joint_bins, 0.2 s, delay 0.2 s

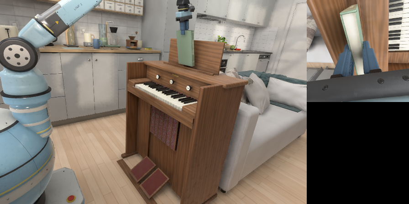R joints 8 44 10 47 -7 74 -91, 1036 -60 1143, 25 0 -97, -97 0 -25, 21. Camera 178 -933 1106, 56 75 -35, 82 -57 7

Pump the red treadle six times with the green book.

133 99 124 177 136 106 123 1
